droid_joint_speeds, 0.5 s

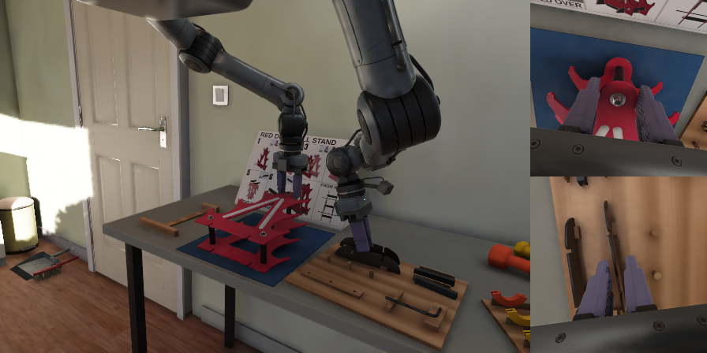R joints 6 24 -28 83 -59 -83 -5, 356 -278 57, -2 -34 -94, -100 2 1, 18. L joints 58 2 -96 57 -64 -25 -41, 466 -6 111, 5 0 -100, -3 -100 0, 42. Torso joints 651. Base. Camera -415 -477 400, 82 52 -24, 54 -84 4

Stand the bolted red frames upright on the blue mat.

[0.10, 0.09, -0.23, -0.14, 0.20, 0.19, -0.04, 0.81, 0.20, 0.24, 0.13, 0.61, -0.24, -0.23, 0.36, 0.66, 0.000, 0.000, 0.000, 0.000]
